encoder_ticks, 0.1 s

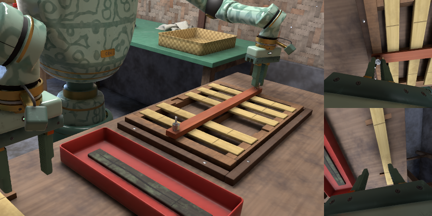R joints 90 62 -101 73 -113 85 -13, 513 -480 88, -1 0 -100, -1 -100 0, 56. L joints 59 44 -54 81 100 -113 44, 537 330 68, -1 0 -100, -36 -93 0, 16. Torso joints 309. Base. Camera 919 -671 392, -57 72 -40, 77 64 7
3071,2755,902,2882,757,3019,1900,56,2724,2545,1437,2965,3182,760,2545,16,309,0,0,2048

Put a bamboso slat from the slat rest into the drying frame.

3070,2770,902,2852,766,3021,1854,56,2724,2545,1438,2965,3182,761,2545,0,309,0,0,2048
